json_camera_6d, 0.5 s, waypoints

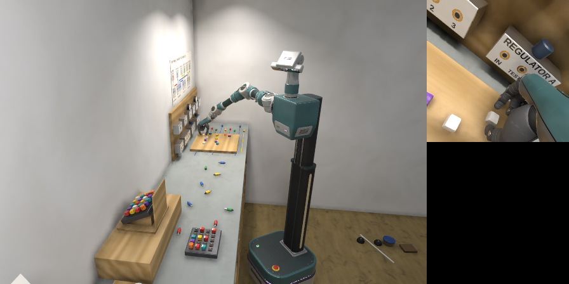R -79 -67 2310, 1 92 38, -99 -3 11, 16, tips 15 25 124, 15 69 126, 6 44 75, -10 41 66, -21 39 59. Base. Camera 866, 0 -92 -39
{"arm": {"position": [-0.079, -0.067, 2.310], "rotation": [-0.116, 0.382, -0.917, -0.993, -0.035, 0.111], "gripper": 0.016, "thumb": [0.015, 0.025, 0.124], "index": [0.015, 0.069, 0.126], "middle": [0.006, 0.044, 0.075], "ring": [-0.010, 0.041, 0.066], "little": [-0.021, 0.039, 0.059]}, "base": [0.000, 0.000, 0.000]}

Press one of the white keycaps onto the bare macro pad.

{"arm": {"position": [-0.078, -0.066, 2.310], "rotation": [-0.117, 0.382, -0.917, -0.993, -0.035, 0.112], "gripper": 0.016, "thumb": [0.015, 0.025, 0.124], "index": [0.016, 0.069, 0.126], "middle": [0.006, 0.044, 0.074], "ring": [-0.010, 0.041, 0.066], "little": [-0.021, 0.039, 0.059]}, "base": [0.000, 0.000, 0.000]}
